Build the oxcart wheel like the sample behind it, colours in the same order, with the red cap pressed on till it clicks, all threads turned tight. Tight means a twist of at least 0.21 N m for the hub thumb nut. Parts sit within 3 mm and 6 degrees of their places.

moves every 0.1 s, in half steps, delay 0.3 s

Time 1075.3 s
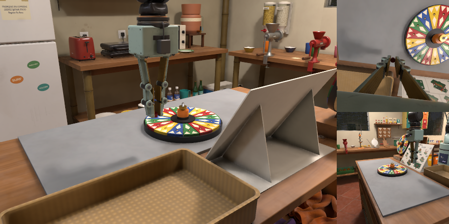C520 R491567451499600498581502558018e534378416

R550504608
R550502606
R546502596
R538504582
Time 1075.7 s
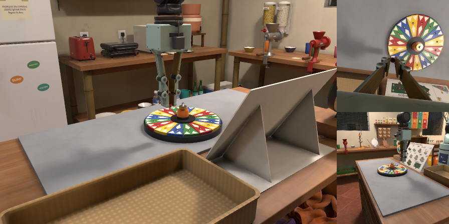C520 R502567474499600498581502558018e543381430

R528504559
R518502535
R507506516
R500512504
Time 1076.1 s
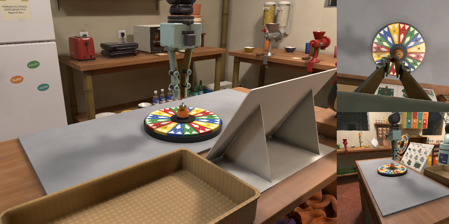C520 R512567495499600498581502558018e550386441

R500514500
R500512500
hold
hold
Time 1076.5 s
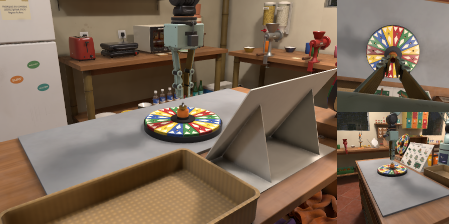C520 R514568500500600500581500558018e551387443

hold
hold
R500502500
R500504500
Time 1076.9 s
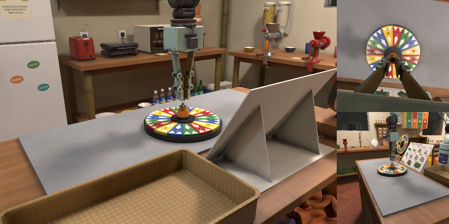C520 R514570500500600500581500558018e551388444

R500510500
R500514500
R500516500
R501514498
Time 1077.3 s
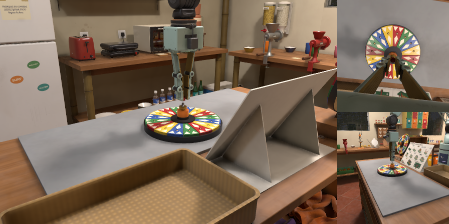C520 R514570500500600500581500558018e551388444

R501510498
R500504500
hold
hold
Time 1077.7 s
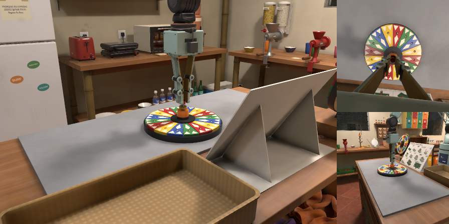C520 R514574500500600500581500558018e550390446

hold
R500506500
R500508500500500500516
R500506500
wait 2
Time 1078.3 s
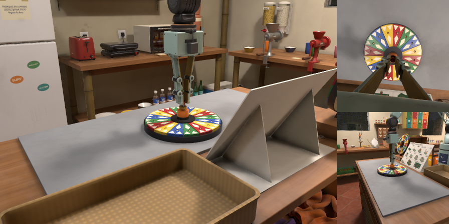C520 R514574500500600500581500558018e550391446

hold
R500496500
R500492500
R500482500
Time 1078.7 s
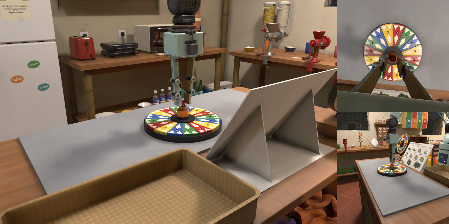C520 R514575500500600500581500558034e549391446

R500474500
R500478500
R500488500
R500496500
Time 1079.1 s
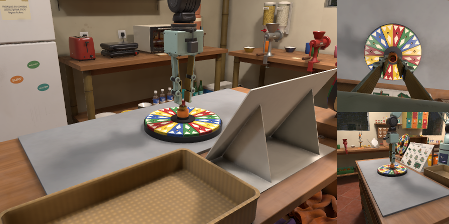C520 R514572500500600500581500558034e550390445

R500498500
hold
R500502500500500500466
hold
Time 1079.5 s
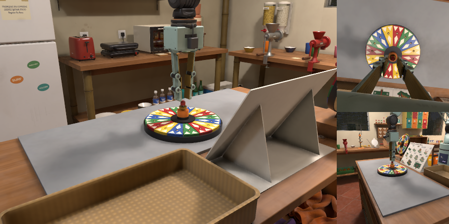C520 R514570500500600500581500558034e551388444

R500500500
hold
hold
hold
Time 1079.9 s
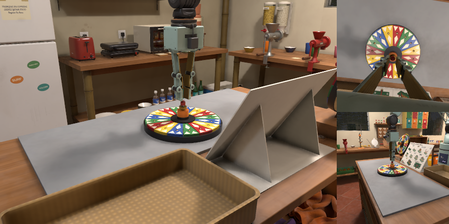C520 R514570500500600500581500558018e551388444

hold
R500502500
R500504500
R500510500
R500514500
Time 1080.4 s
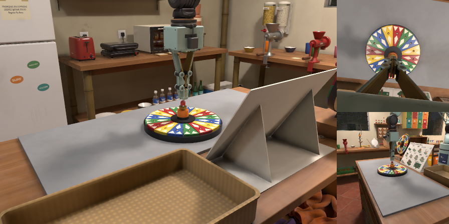C520 R514570500500600500581500558000e551388444

R500516500
R500516500
R500522500
R500526500
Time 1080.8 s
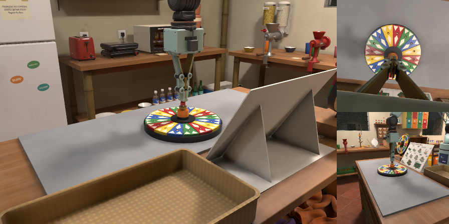C520 R514572500500600500581500558000e550389445

R500528500
R500530500
hold
hold
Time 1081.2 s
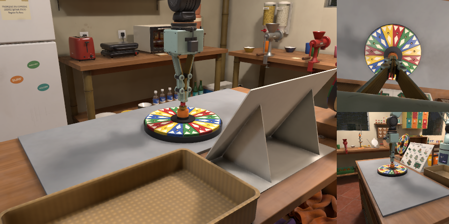C520 R514572500500600500581500558000e550390445

R500526500
R500520500
R500510500
R500500500
R500494500
R500490500500500500528
hold
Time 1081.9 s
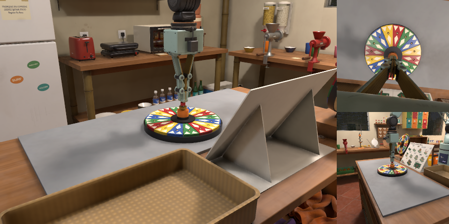C520 R514572500500600500581500558000e550390445

hold
hold
hold
hold
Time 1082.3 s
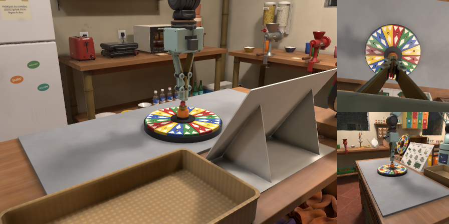C520 R514571500500600500581500558000e551389444

hold
R500502500
R500506500
R500514500
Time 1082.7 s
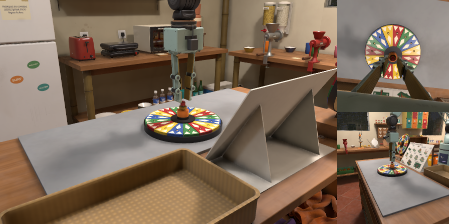C520 R514571500500600500581500558034e551389444

R500518500
R500514500
R500508500
R500504500
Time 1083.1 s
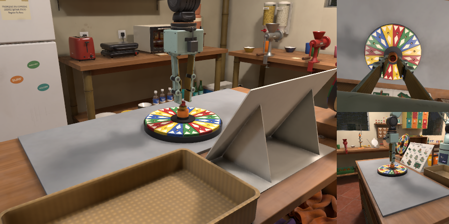C520 R514573500500600500581500558034e550390445

hold
hold
R500500500500500500475
hold
